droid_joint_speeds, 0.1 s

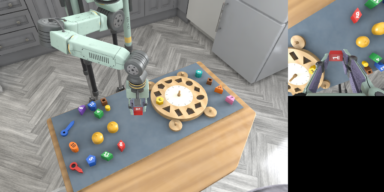R joints 65 106 -89 107 -74 86 68, 695 -84 114, 0 0 -100, -44 -90 0, 37. Torso joints 575. Base. Camera 1205 -324 838, -58 31 -75, 47 88 0

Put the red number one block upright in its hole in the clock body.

[-0.68, 0.20, -0.22, -0.21, 0.16, -0.20, 2.20, 0.77, 0.000, 0.000, 0.000, 0.00]
